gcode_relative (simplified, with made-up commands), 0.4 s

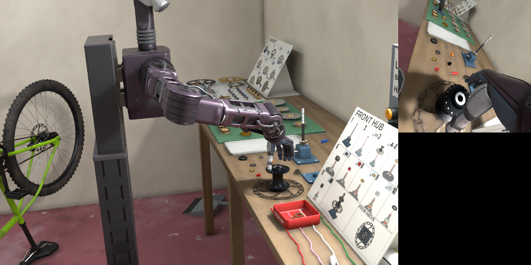R 397 -318 91, -4 3 -100, 64 77 0, 81, tips 12 -11 103, 18 89 104, 3 89 105, -10 90 102, -24 88 86. Base. Camera -22 -1746 673, 12 94 -30, 99 -15 -6

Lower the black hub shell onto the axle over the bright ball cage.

G91 G1 X0.5 Y1.0 Z-16.2
